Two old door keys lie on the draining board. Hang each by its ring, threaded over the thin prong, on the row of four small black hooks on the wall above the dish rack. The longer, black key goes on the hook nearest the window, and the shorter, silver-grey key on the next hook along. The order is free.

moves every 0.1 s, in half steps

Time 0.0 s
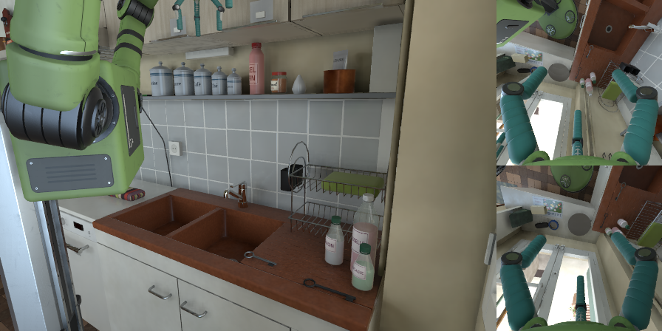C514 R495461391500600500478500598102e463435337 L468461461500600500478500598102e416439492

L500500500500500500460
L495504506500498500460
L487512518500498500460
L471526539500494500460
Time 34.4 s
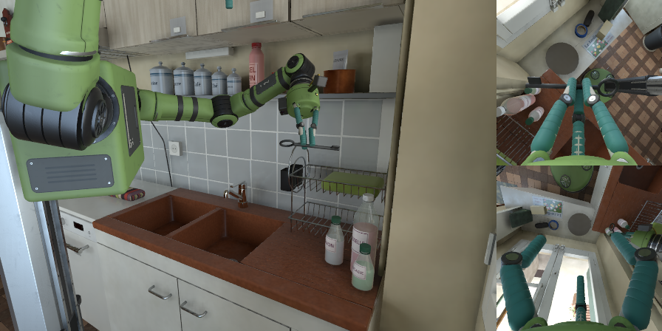C514 R495461391500600500478500598102e463435336 L535529424499577436429454446013e479515489

L526448489468462515500
L532448491468462515500
L534448492468462515500
L535446494468462515500
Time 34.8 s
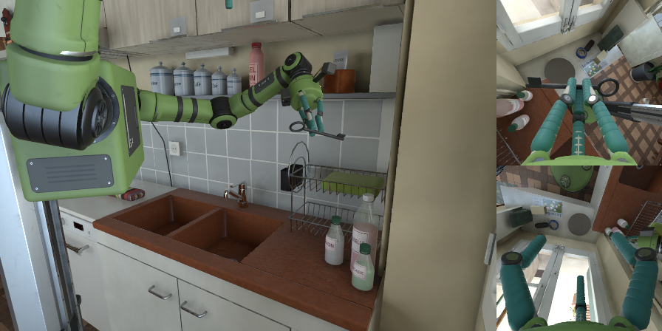C514 R495461391500600500478500598102e463435336 L539521422507566425444441443013e478516490

L535446494470462513500
L537446495470462513500
L538448502470462513500
L545450510468462515500
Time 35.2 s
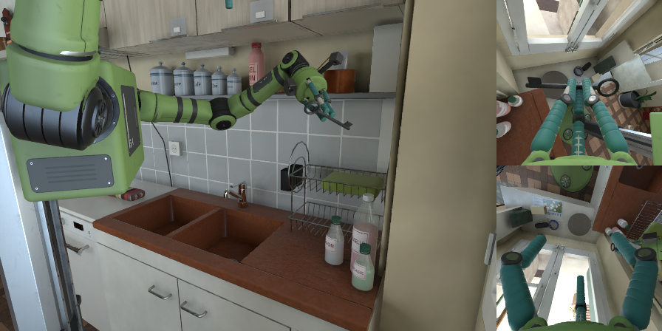C514 R495461391500600500478500598102e463435336 L546511422522551417464425444013e477517492

L549450520468464515500
L552452525468464515500
L554452529468462515500e499506501
L554452532470462513500
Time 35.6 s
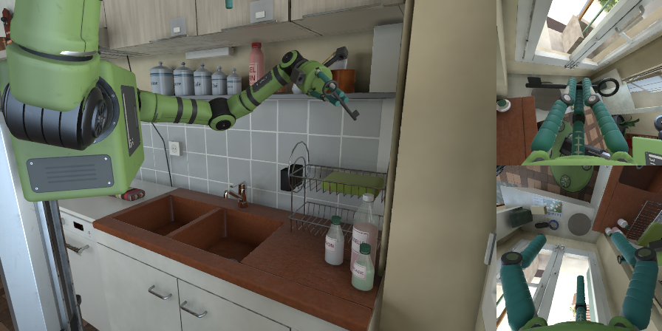C514 R495461391500600500478500598102e463435336 L554503425536538415482413453013e476517493

L554452532470462513500
L554452532470462513500
L553452534468462515500
L552454535468462515500
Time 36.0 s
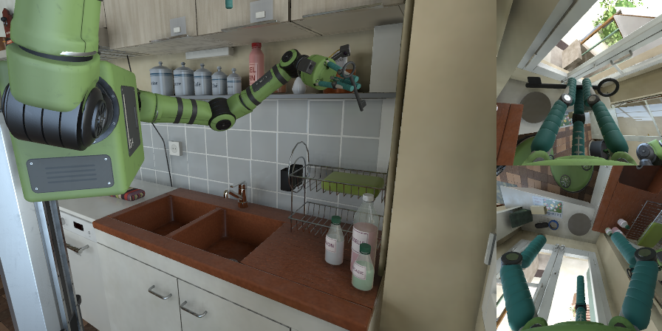C514 R495461391500600500478500598102e463435337 L562496430550528418496406465013e476517493

L551458542468462515500
L550464549471462514500
L547470558471462514500
L545474564470462513500
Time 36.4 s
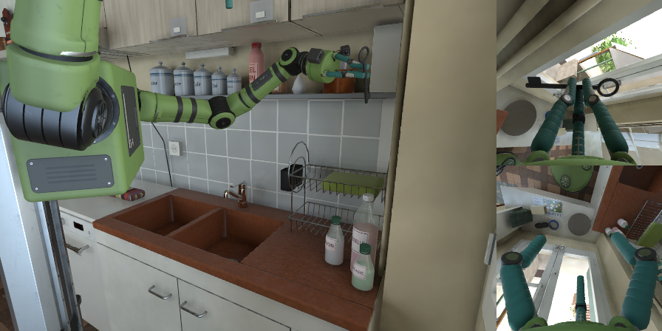C514 R495461391500600500478500598102e463435337 L570489437565519426510402483013e476516494

L542478570468462515500
L541478571468462515500
L543480573468462515500
L542480570470462513500
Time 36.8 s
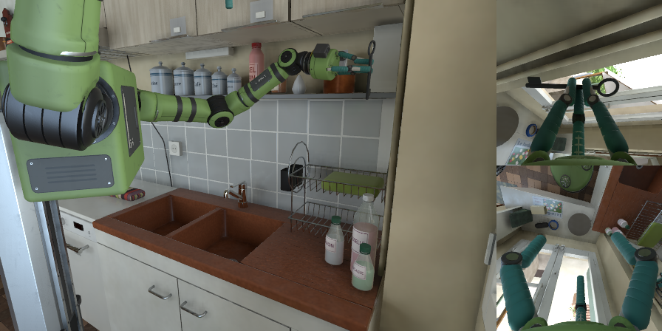C514 R495461391500600500478500598102e463435337 L578485450580512441520402507013e474515496

L542480570470462513500
L541480571470462513500
L541480571471462514500
L537480567472464513500
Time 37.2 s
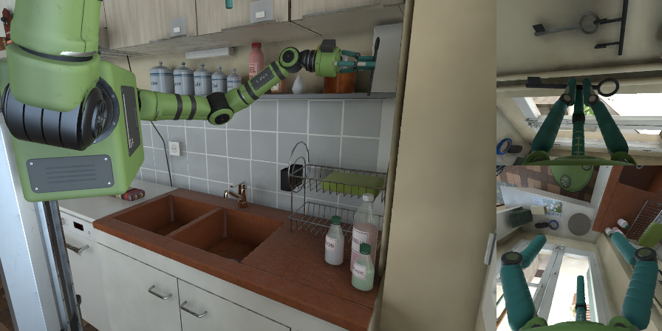C514 R495461391500600500478500598102e463435337 L585482462590510457524407529013e474512497

L530484553477472511500
L522490538482480508500
L513494522490488505500
hold
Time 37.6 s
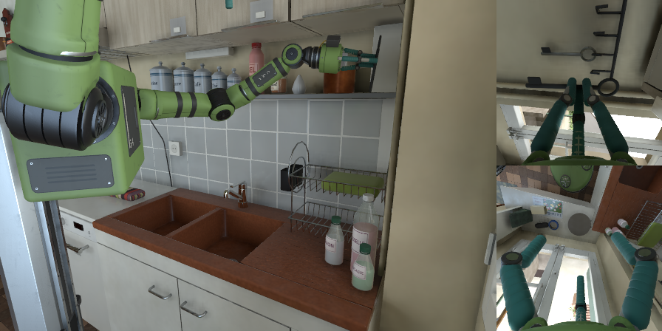C514 R495461391500600500478500598102e463435337 L589480470594511469524412542013e476509496

hold
hold
hold
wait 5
L512504495503500505500
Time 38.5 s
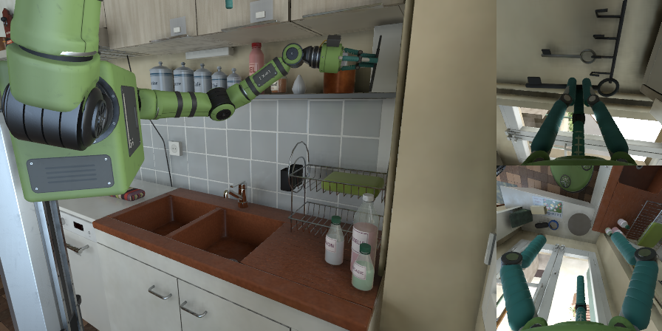C514 R495461391500600500478500598102e463435337 L589480470595511470524413543013e476509496

L526508489508500512500
L540512479512500519500
L548514476514500523500
L544512475511500518500
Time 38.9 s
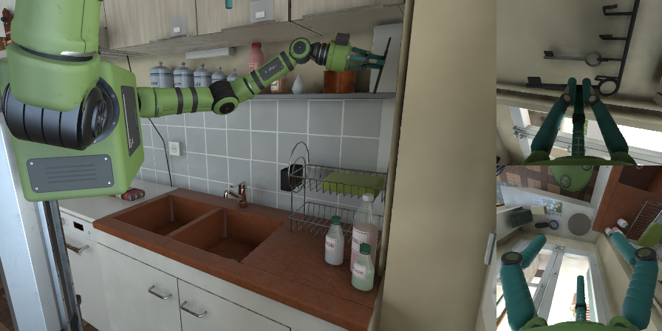C514 R495461391500600500478500598102e463435337 L595482468593521470531413538013e480502489

L534512480
L525514484
L519514490500498500500
L517514493498498496500
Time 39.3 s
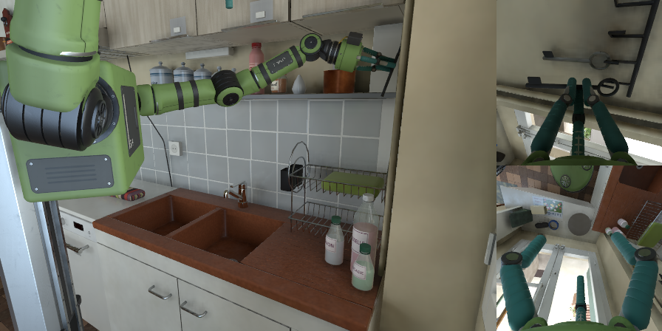C514 R495461390500600500478500598102e463435337 L600484465592526471535413535013e483497480

L515516492494498492500
L514518494492500488500
L514518491489500482500
L512518492487500478500
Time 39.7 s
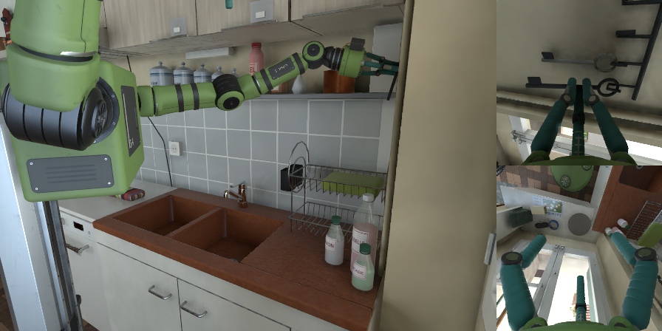C514 R495461391500600500478500598102e463435337 L603487464594519471530413539013e484501480

L511518494486500477500
L508514494486500480500
L507510495489500482500
L504506496
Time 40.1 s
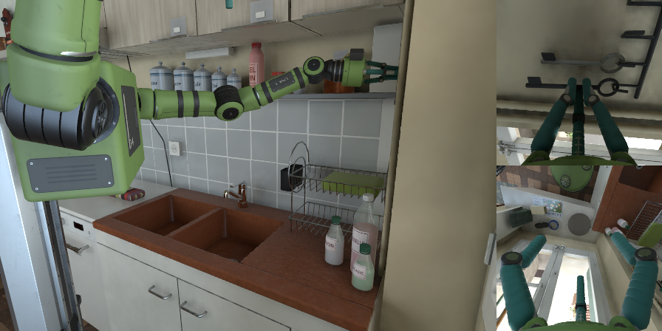C514 R495461391500600500478500598102e463435337 L604489463595505470519413545013e484509480

L501504499497500495500
hold
hold
hold
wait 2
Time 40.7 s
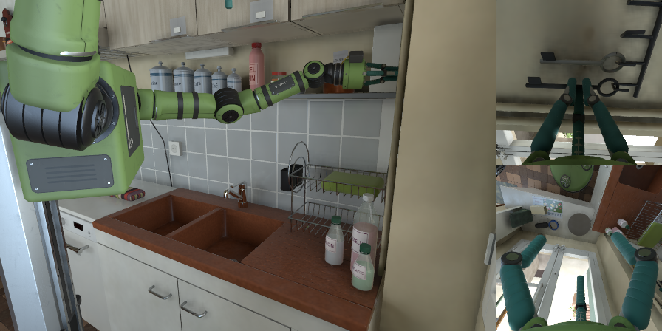C514 R495461391500600500478500598102e463435337 L604489462595502470517413547013e484510480

L501502501
hold
hold
hold
L501502501500500500518
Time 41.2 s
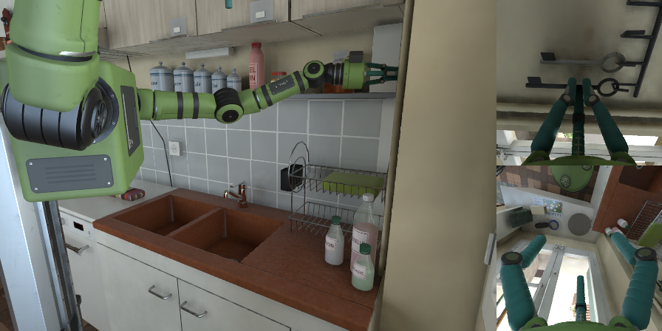C514 R495461391500600500478500598102e463435337 L604489462595502469517413547013e484510480

hold
hold
hold
L494498500
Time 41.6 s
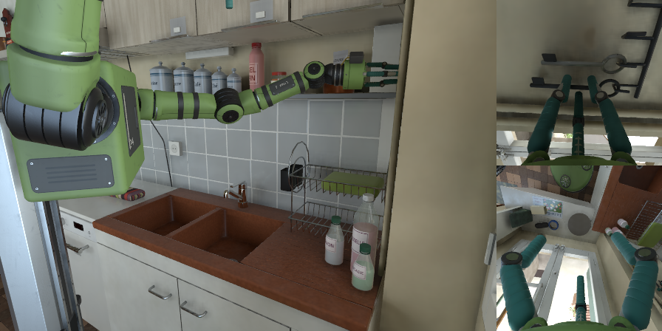C514 R495461391500600500478500598102e463435337 L605490463595502469517413547031e484510480

L486498504
L469500510
L450502517
L428504521
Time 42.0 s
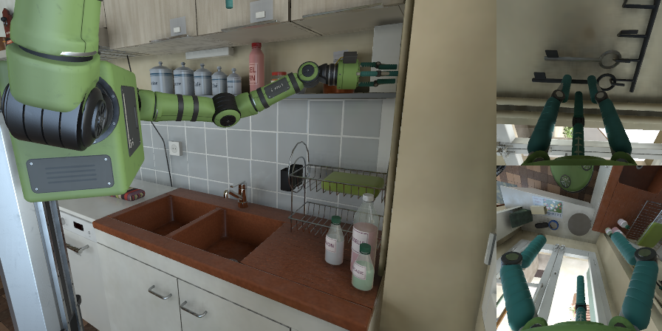C514 R495461390500600500478500598102e463435337 L599490464595502470517413546031e481514485

L409506524
L398508522
L393510518
L403510513
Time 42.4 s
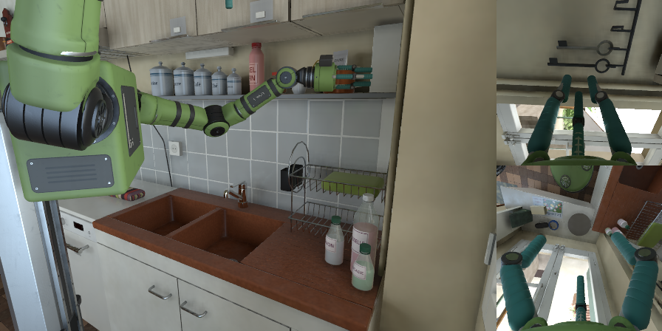C514 R495461391500600500478500598102e463435337 L585491467595502470517413547031e471523499

L425508509
L452506506
hold
hold
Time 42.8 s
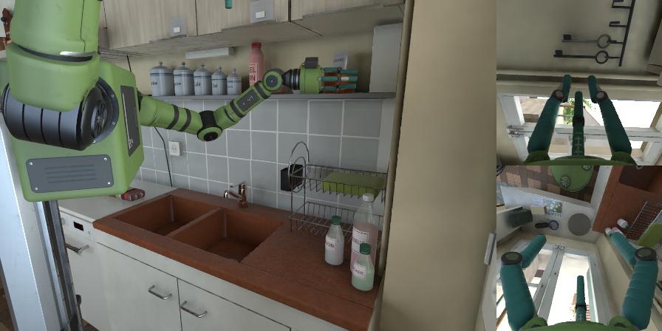C514 R495461391500600500478500598102e463435337 L575492469595502470517413547031e464528504

hold
hold
hold
hold
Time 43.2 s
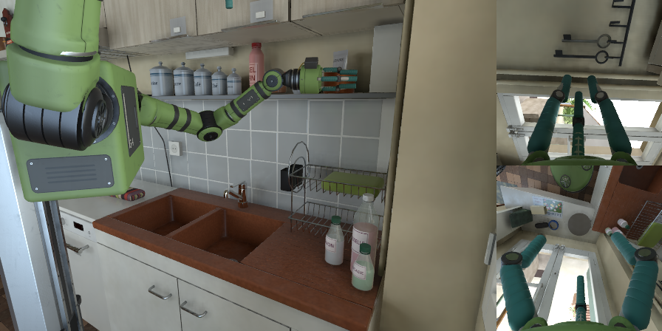C514 R495461391500600500478500598102e463435337 L575492468595502470517413547031e464528504

hold
L500498500
hold
hold
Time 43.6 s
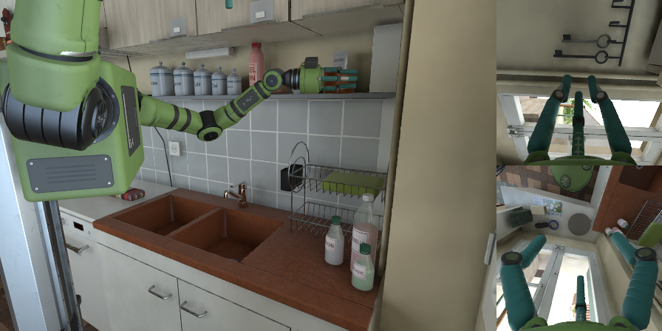C514 R495461391500600500478500598102e463435337 L575492469595502470517413547031e464528504

done
